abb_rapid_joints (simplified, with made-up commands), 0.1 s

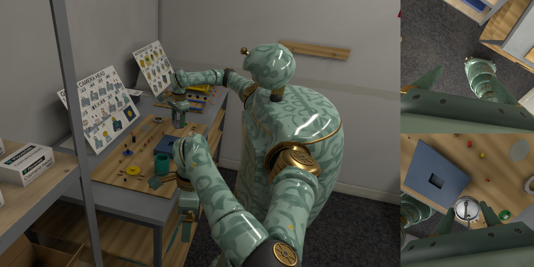R joints 73 79 -60 122 129 -119 48, 395 -375 962, -1 0 -100, 56 -83 0, 59. L joints 109 70 -85 138 143 -120 109, 341 270 1021, 0 0 -100, -1 -100 0, 110. Torso joints 285. Base. Camera 359 801 1586, -5 -87 -50, -100 2 8
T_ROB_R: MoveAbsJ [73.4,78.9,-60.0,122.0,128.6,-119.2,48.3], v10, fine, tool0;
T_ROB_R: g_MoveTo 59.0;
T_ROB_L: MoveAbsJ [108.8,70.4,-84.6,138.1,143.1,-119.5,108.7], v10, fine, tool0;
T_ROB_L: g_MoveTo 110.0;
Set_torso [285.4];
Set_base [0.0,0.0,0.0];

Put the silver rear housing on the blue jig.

T_ROB_R: MoveAbsJ [77.0,73.2,-63.2,122.7,129.2,-121.6,39.8], v300, fine, tool0;
T_ROB_R: g_MoveTo 53.0;
T_ROB_L: MoveAbsJ [108.6,70.5,-84.6,138.1,142.9,-119.4,108.6], v10, fine, tool0;
